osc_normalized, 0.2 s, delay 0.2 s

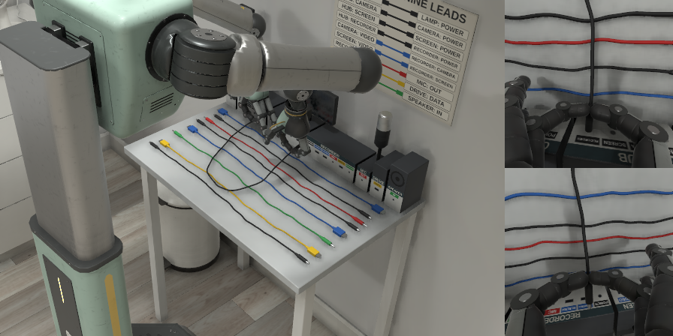R 530 -83 74, 11 11 -99, 7 99 12, 0, tips 0 -10 130, 23 77 146, 0 7 131, -23 77 146. L 610 140 31, -7 -12 -99, 10 99 -12, 0, tips 0 11 130, 23 -78 145, 0 -6 132, -23 -86 142. Base. Camera -633 -1021 1156, 58 54 -61, 69 -72 2

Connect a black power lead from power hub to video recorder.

[0.003, -0.001, -0.002, 0.000, 0.000, 0.000, 1.00, 0.000, 0.000, 0.000, 0.000, 0.000, 0.000, 0.000, 0.000, 0.000, 0.000, 0.000, 0.000, -0.057, 0.010, -0.010, 0.000, 0.000, 0.000, 1.00, 0.000, 0.000, 0.000, 0.000, 0.000, 0.000, 0.000, 0.000, 0.000, 0.000, 0.000, 0.000, 0.001, 0.000, -0.001]
